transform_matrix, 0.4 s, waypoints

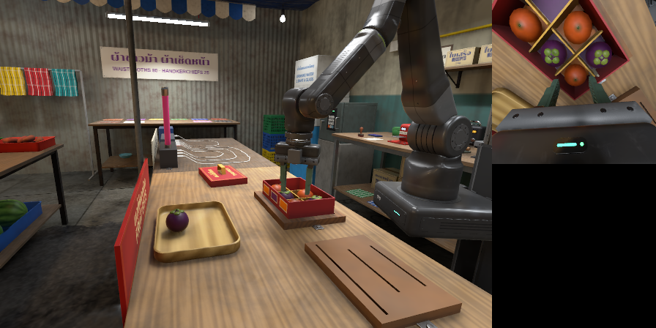R 479 122 85, 0 0 -100, -95 31 0, 54. Base. Camera 569 815 316, 6 -97 -24, -100 -7 1
matrix: -0.305 -0.952 0.000 0.479 -0.952 0.305 0.000 0.122 0.000 0.000 -1.000 0.085; gripper: 0.054
base: 0.000 0.000 0.000

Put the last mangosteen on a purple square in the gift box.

matrix: -0.305 -0.952 -0.003 0.556 -0.952 0.305 -0.001 0.156 0.002 0.002 -1.000 0.109; gripper: 0.063
